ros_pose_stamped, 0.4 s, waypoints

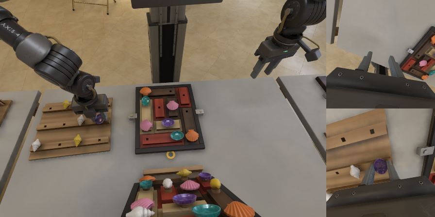R 431 -359 821, 0 0 -100, 3 100 0, 34. L 430 240 981, 0 0 -100, 17 -99 0, 47. Camera 790 -165 1393, -54 9 -84, 15 99 1
right_pose: {position: {x: 0.4313, y: -0.3593, z: 0.8214}, orientation: {x: 0.016, y: 1.000, z: -0.002, w: 0.002}}
right_gripper: {position: 0.0336}
left_pose: {position: {x: 0.4296, y: 0.2402, z: 0.9806}, orientation: {x: 0.996, y: 0.086, z: 0.000, w: 0.001}}
left_gripper: {position: 0.0474}

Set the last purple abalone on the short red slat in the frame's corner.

right_pose: {position: {x: 0.4314, y: -0.3595, z: 0.8349}, orientation: {x: 0.017, y: 1.000, z: 0.000, w: 0.000}}
right_gripper: {position: 0.0296}
left_pose: {position: {x: 0.4299, y: 0.2395, z: 0.9806}, orientation: {x: 0.996, y: 0.086, z: 0.000, w: 0.001}}
